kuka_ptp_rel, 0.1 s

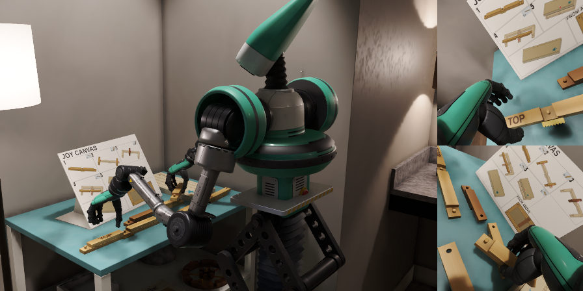R joints 35 26 -37 83 44 -60 -10, 556 -114 71, 0 -1 -100, 79 62 0, 23, tips 15 25 125, 21 63 126, 4 62 125, -13 60 121, -28 59 109. L joints 4 18 -4 109 5 -73 27, 487 271 74, 3 -3 -100, -96 -27 -2, 61, tips 15 -9 124, 21 -84 126, 4 -84 125, -12 -85 121, -28 -87 109. Torso joints 343. Base. Camera -706 1076 676, 64 -73 -23, -75 -66 1

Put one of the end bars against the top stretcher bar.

R: PTP_REL {A1 0.30, A2 -0.33, A3 -1.28, A4 0.46, A5 3.08, A6 -0.80, A7 -5.05}
R: GRIP(8.5)
L: GRIP(60.6)
